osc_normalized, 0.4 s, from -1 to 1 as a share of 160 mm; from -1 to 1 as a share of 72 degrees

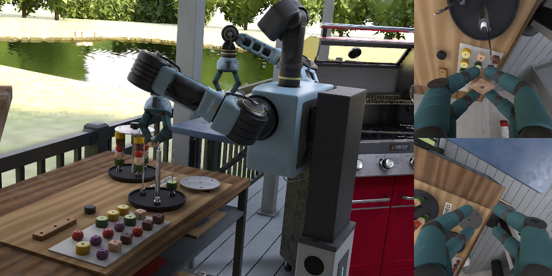R 442 -374 338, -1 0 -100, -88 -48 0, 27, tips 19 -22 131, 19 22 131, -19 22 131, -19 -22 131. L 432 112 242, -12 33 -94, -94 -33 0, 5, tips 19 9 131, 19 -12 131, -19 -12 131, -19 11 131. Base. Camera -467 1403 639, 47 -85 -24, -87 -50 6

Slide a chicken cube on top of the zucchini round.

[0.000, 0.000, 0.000, 0.000, 0.000, 0.000, 0.51, 0.000, 0.000, 0.000, 0.000, 0.000, 0.000, 0.000, 0.000, 0.000, 0.000, 0.000, 0.000, -0.011, -0.369, -0.012, 0.000, -0.004, -0.504, 1.00, 0.000, 0.000, 0.000, 0.000, 0.000, 0.000, 0.000, 0.000, 0.000, 0.000, 0.000, 0.000, 0.000, 0.000, 0.000]
